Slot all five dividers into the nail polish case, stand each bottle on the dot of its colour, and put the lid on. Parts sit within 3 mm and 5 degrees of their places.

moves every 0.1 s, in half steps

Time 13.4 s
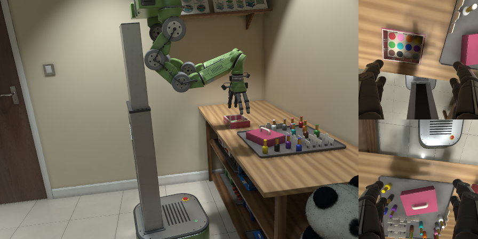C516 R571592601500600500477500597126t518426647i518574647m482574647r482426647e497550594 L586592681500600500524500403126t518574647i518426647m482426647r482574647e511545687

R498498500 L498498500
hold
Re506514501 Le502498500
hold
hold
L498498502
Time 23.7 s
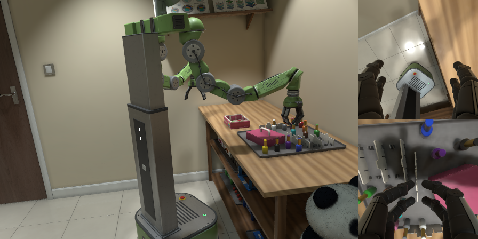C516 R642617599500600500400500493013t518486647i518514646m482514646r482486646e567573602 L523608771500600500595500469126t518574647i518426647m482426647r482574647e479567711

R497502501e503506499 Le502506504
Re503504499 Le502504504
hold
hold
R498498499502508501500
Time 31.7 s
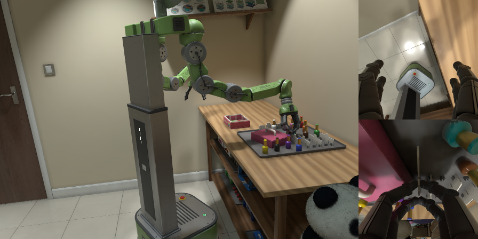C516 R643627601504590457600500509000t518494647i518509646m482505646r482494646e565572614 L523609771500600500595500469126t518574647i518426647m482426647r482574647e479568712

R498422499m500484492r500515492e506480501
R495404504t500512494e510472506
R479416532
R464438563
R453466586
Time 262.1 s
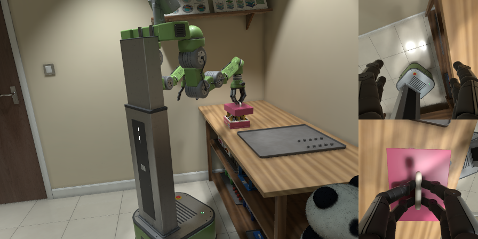C516 R592606702501599490404498471005t518490646i518512646m482509646r482489646e545557649 L509609777500600500597500477126t518574647i518426647m482426647r482574647e470566714

R498472496506500494500
R499480497
R499492497
hold
hold
R506498480
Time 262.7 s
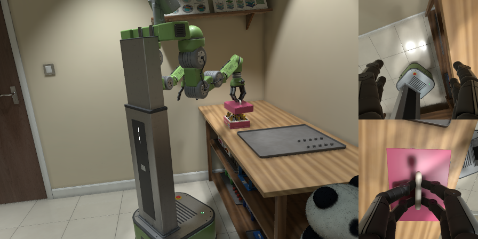C516 R592603702502600492404500471005t518490646i518512646m482509646r482489646e544557647 L509609777500600500597500477126t518574647i518426647m482426647r482574647e470566714

R517498456498502499500
R531498429498504499500
R539498413498506499500
R543498404500506500500
R543500401497506501500
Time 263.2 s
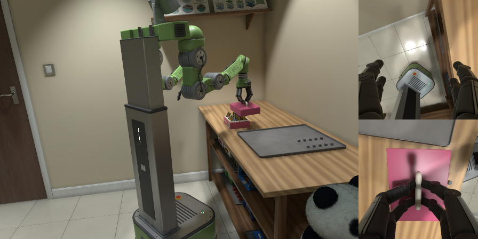C516 R600603684503600491403500475005t518490646i518512646m482509646r482489646e544559638 L509609777500600500597500477126t518574647i518426647m482426647r482574647e470566714

R546500400497506501500
R544498402497506501500
R543498401498506499500
R541498400497506498500
R535498398
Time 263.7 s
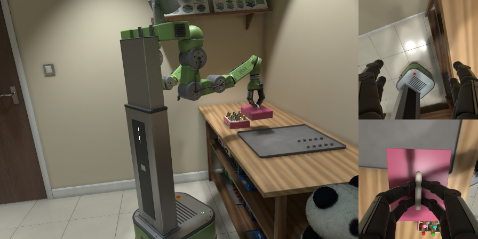C516 R612603658502599490402500480005t518490646i518512646m482509646r482489646e546561628 L509609777500600500597500477126t518574647i518426647m482426647r482574647e470566714

R531498398497506501500
R525502396497506501500
R521506398498506499500t500520489i500467480
R512530414498506499500
R509556436497506498500
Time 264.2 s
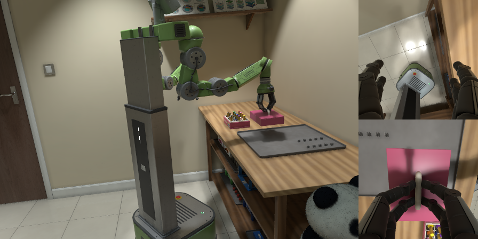C516 R619606632501599489401500485005t518490646i518512646m482509646r482489645e546565619 L509609777500600500597500477126t518574647i518426647m482426647r482574647e470566714

R504576466
R501580488
R498566499
R499542502
R497518501500500500500
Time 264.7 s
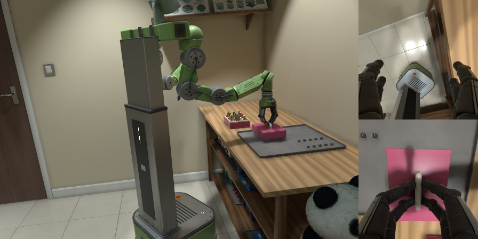C516 R619623627501599487401500487005t518490646i518512646m482509646r482489645e545576617 L509609777500600500597500477126t518574647i518426647m482426647r482574647e470566714

R497504501
hold
hold
hold
R498498499
R498500499
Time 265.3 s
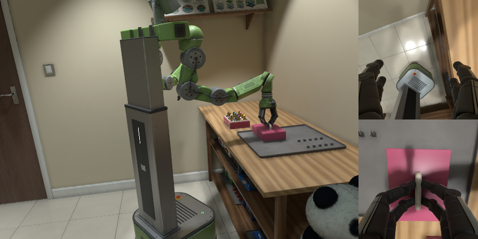C516 R619624627501599487401499487005t518490646i518512646m482509646r482489645e545576617 L509609777500600500597500477126t518574647i518426647m482426647r482574647e470566714

R498504499
R498508499
R497510501
R497510501
hold
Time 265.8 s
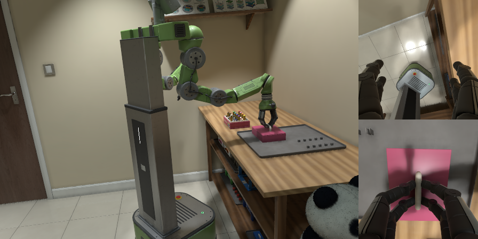C516 R619627627501599487401499487005t518490646i518512646m482509646r482489645e544577617 L509609777500600500597500477126t518574647i518426647m482426647r482574647e470566714

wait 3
Rt500515493i500474487m500477488r500522489
Rt500505498i500491497m500492497r500508497
Rt500499500i500501500m500501500r500499500
Rt500499500i500501500m500501500r500499500
Rt500499500i500502500m500501500r500499500
Rt500498500i500502500m500501500r500499500
Rt500495500i500505500m500507500r500495500
Rt500488500i500511500m500514500r500489500
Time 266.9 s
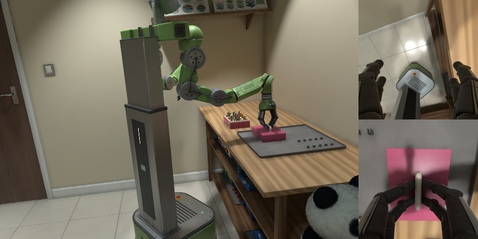C516 R619627628501599487401499487014t518486647i518515647m482513647r482485646e544577617 L509609777500600500597500477126t518574647i518426647m482426647r482574647e470566714

R498496499t500486500i500513500m500515500r500486500
R498478499t500490500r500490500
R498456499503502499500i500505500e507488500
R499426497507506500500
R498404499513512502500
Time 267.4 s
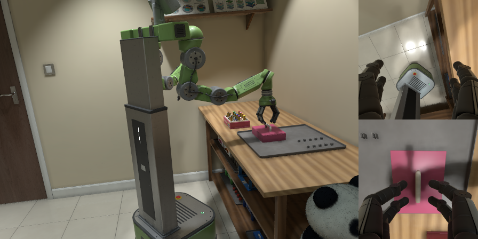C516 R619618627501599490401500489039t518472647i518528647m482527647r482473646e545574617 L509609777500600500597500477126t518574647i518426647m482426647r482574647e470566714

R493398510518516502500
R485406526518516502500e503440499
R474436557519516501500e496472507
R465468585519516501500e485498514
R456492598519518501500e480518515 Le502500501
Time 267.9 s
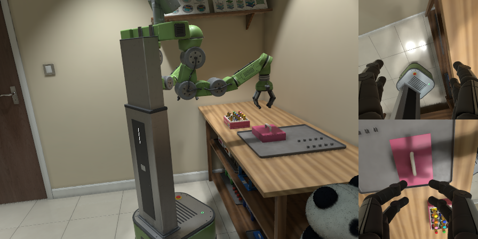C516 R614599639501600506400500503039t518472647i518528647m482528647r482472646e544564618 L509609777500600500597500477126t518574647i518426647m482426647r482574647e470566714

R456498601519518501500
R453500601520516499500
R450500599520516499500
R442502593518516498500
R432502589519518496500
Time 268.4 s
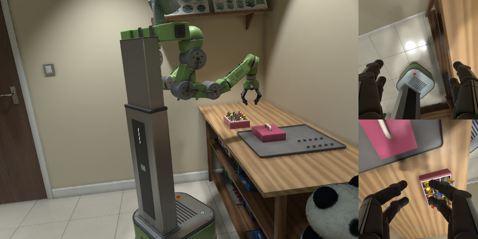C516 R602599666504598521402500519039t518472647i518528647m482528647r482472646e536568621 L509609777500600500597500477126t518574647i518426647m482426647r482574647e470566714

R423500581519518496500
R418500575519516496500
R419500566519514496500
R425500558517514497500
R441500545514510497500
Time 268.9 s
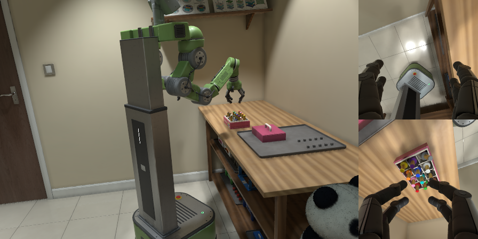C516 R582599686513593535406501534039t518472647i518528647m482528647r482472646e523575617 L509609777500600500597500477126t518574647i518426647m482426647r482574647e470566714

R461500529508506498500
R481502514504504501500
R492500504
hold
R499498497
hold
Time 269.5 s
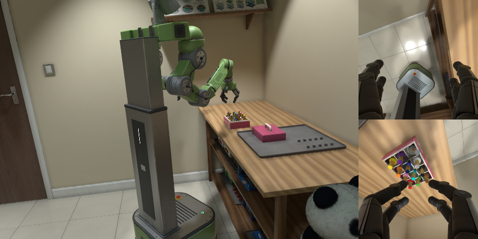C516 R577599690515591538407500537039t518472647i518528647m482528647r482472646e520576616 L509609777500600500597500477126t518574647i518426647m482426647r482574647e470566714

hold
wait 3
R498502496498492499500t500502500i500498500m500498500r500501500
R493504496497484498500t500505500i500494500m500495500r500504500
R492506494497476498500t500505500
R490508493494470498500t500505500i500494500m500495500r500504500
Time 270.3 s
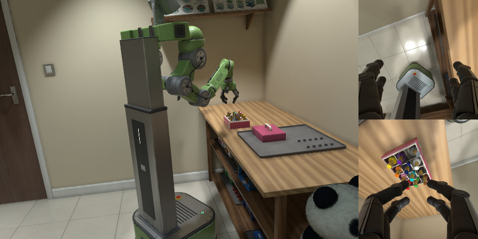C516 R576600690512592538404501527031t518476647i518523647m482524647r482475646e521576616 L509609777500600500597500477126t518574647i518426647m482426647r482574647e470566714

R488510492492466497500t500504500m500495500r500504500
R488512492493464496500r500504500
R488512492493464496500t500503499i500495498m500496499r500504499
R487510491493464496500t500507498i500489497m500491497r500509498
R487510491493464496500t500500501i500500501m500500501r500501500
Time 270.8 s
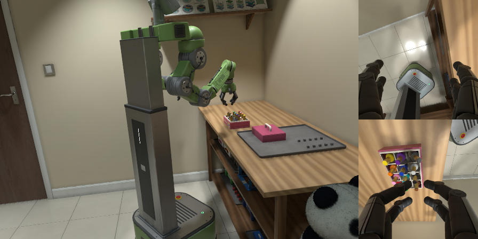C516 R573603688503594534400506495018t518482646i518516645m482517646r482481645e521576617 L509609777500600500597500477126t518574647i518426647m482426647r482574647e470566714

R488512492493464496500t500498501i500503501m500502501r500499501
R487512494496464495500
R487510494496464495500
R488510492494464494500
R488512492494464494500
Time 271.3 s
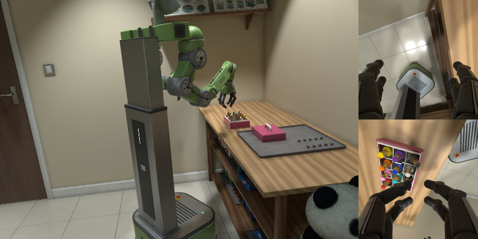C516 R570606686497595530408509462023t518480647i518519646m482519647r482481646e522577617 L509609777500600500597500477126t518574647i518426647m482426647r482574647e470566714

R488512492497464493500
R487512491497464493500
R488512492497464493500
R490514493497466493500
R490514493498466492500
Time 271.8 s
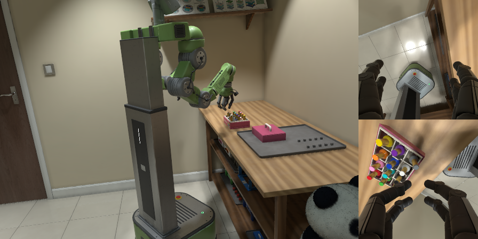C516 R567610685494597525426513434023t518480647i518519646m482519647r482481646e522579617 L509609777500600500597500477126t518574647i518426647m482426647r482574647e470566714

R490514493498464492500
R493514493500464493500
R496516495500464493500
R501516496500468493500
R502514497500472493500
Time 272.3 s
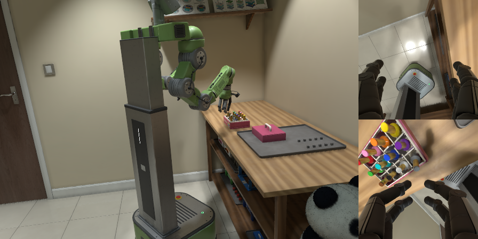C516 R565614683493597523452517414023t518480647i518519646m482519647r482481646e521582617 L509609777500600500597500477126t518574647i518426647m482426647r482574647e470566714

R504516498501480496500
R506518499501488498500
hold
R501502498
hold
hold
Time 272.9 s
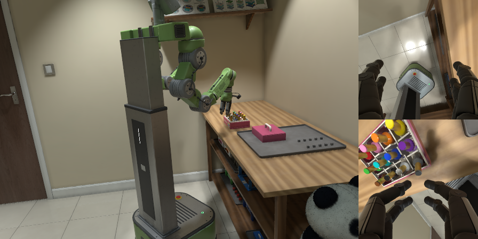C516 R567617684493597522462518409023t518480647i518519646m482519647r482481646e522584617 L509609777500600500597500477126t518574647i518426647m482426647r482574647e470566714

hold
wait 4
R505508496
R509518494503498502500
R512524496
R511524498503500502500
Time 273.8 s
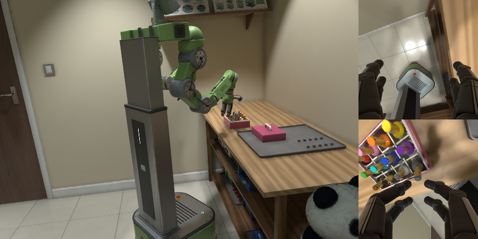C516 R569621683491597524462519409023t518480647i518519646m482519647r482481646e522586617 L509609777500600500597500477126t518574647i518426647m482426647r482574647e470566714

R508522498
R508518498
R504510498
R499504497
hold
hold
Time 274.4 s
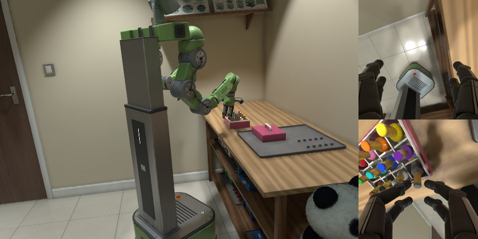C516 R570625683491597524462519410023t518480647i518519646m482519647r482481646e522588617 L509609777500600500597500477126t518574647i518426647m482426647r482574647e470566714

R500500500502500501500t500505500i500495500m500495500r500504500
R500502500
R500502500t500505500m500495500r500505500
Rt500506500i500495500m500495500r500505500
Ri500495500m500495500r500505500
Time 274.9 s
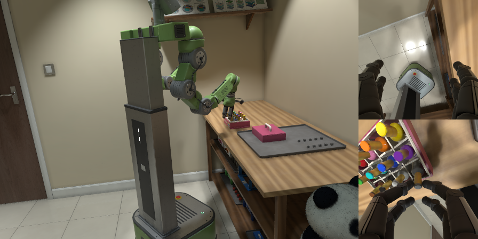C516 R570625683490596525462519410013t518486647i518515647m482514647r482485646e523588617 L509609777500600500597500477126t518574647i518426647m482426647r482574647e470566714

Rt500502499i500497499m500498499r500502499
Rt500505497i500491496m500493497r500507497
Rt500510495i500485493m500488494r500511495
Rt500511495i500484493m500487494r500512495
Rt500511495r500509496
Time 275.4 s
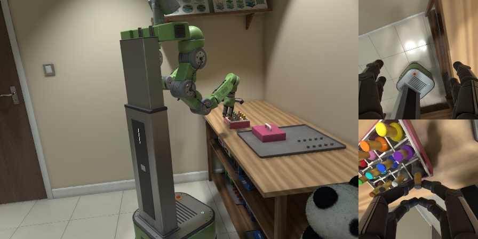C516 R570625683490596525461519410010t518487646i518513646m482506644r482493644e523588617 L509609777500600500597500477126t518574647i518426647m482426647r482574647e470566714

Rt500512495i500484493m500491496r500509496
hold
hold
R507496500500500514500e525498520
R516492501497500529500
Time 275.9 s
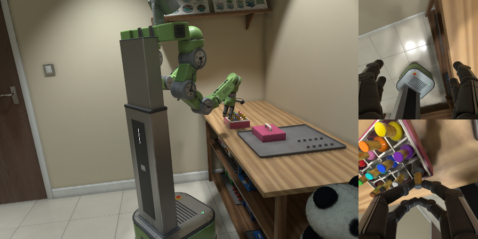C516 R571625684484596525460517410009t518488646i518513646m482505644r482494644e524588619 L509609777500600500597500477126t518574647i518426647m482426647r482574647e470566714

R523490501495500535500
R522488500496500534500
R520488499498500532500
R517488500497500529500e551448525
R508492498498500518500
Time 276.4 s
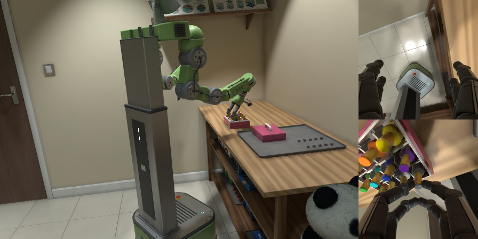C516 R576621684456587522458501409009t518488646i518513646m482505644r482494644e539577627 L509608777500600500597500477126t518574647i518426647m482426647r482574647e470566714

hold
R497502498
hold
hold
R498504499
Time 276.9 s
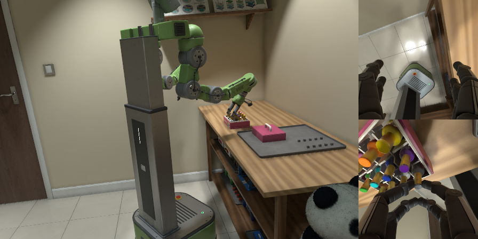C516 R576622684456587521458501409009t518488646i518513646m482505644r482494644e540575627 L509609777500600500597500477126t518574647i518426647m482426647r482574647e470565713

R500508500497498501500
R501510498
R501510498e502498501
Re498498499
hold
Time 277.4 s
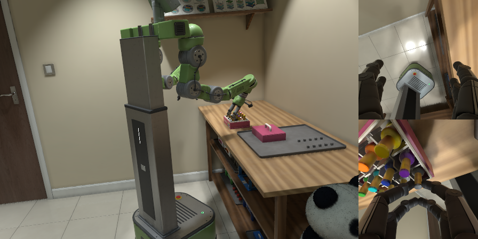C516 R576624684455587520458500409009t518488646i518513646m482505644r482494644e540575628 L509609777500600500597500477126t518574647i518426647m482426647r482574647e470565713

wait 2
R498502499t500509496i500488495m500493497r500507497
Rt500503499i500496499m500498499r500502499
Rt500499500i500501500m500501500r500499500
Rt500498500i500501500m500501500r500499500
Rt500498500i500502500m500502500r500498500
Rt500498500i500502500m500502500r500498500
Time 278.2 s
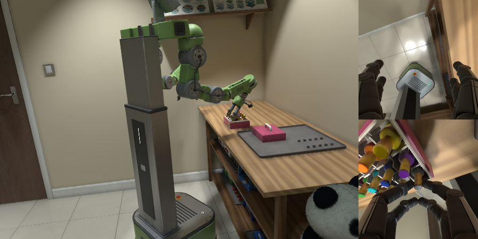C516 R576624684455587520458500409014t518485646i518515646m482507644r482492644e540575628 L509609777500600500597500477126t518574647i518426647m482426647r482574647e470565713

R498500499t500495500i500505500m500507501r500494501
Rt500496500i500504500m500509502r500492502
R498496499m500509502r500492502
R498478499
R498458499499500497500m500504501r500496501
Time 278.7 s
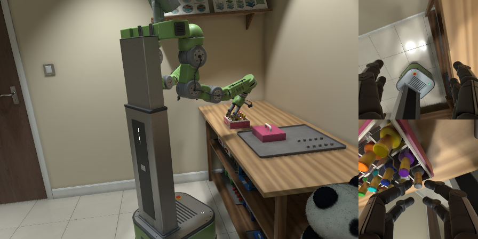C516 R576623684455587520458500409022t518481646i518519646m482517646r482483646e540574628 L509609777500600500597500477126t518574647i518426647m482426647r482574647e469565713

R501454503495498487500
R500460510490496476500
R505470521487496469500
R508478527486496467500m500501500
R509486533486494467500
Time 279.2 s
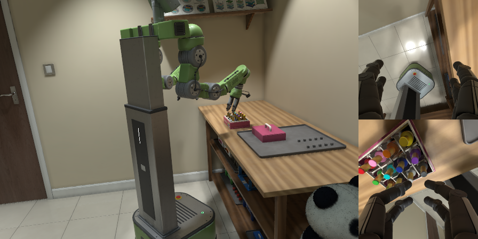C516 R577614688474596511461500408023t518481646i518520646m482519646r482481646e538571631 L509609777500600500597500477126t518574647i518426647m482426647r482574647e470565713

R513490535487494465500
R513494535487494465500
R511496534487494465500
R511496534487496465500
R511498534487496465500
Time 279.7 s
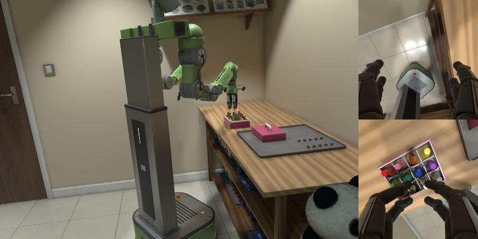C516 R582613697505600498466500406023t518481646i518520646m482519646r482481646e536575639 L509609777500600500597500477126t518574647i518426647m482426647r482574647e470565713

R511498534489494463500
R511500534490494464500
R512500532490494464500
R512500532490494464500
R510500531491496467500
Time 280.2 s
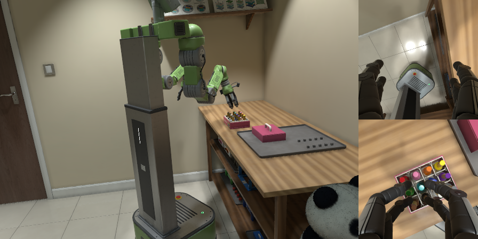C516 R586613706537592488471500404023t518481646i518520646m482519646r482481646e532581648 L509609777500600500597500477126t518574647i518426647m482426647r482574647e469565713

R508500527492496468500
R507498519495496475500
R507498512497496483500
R504498505498498492500
hold
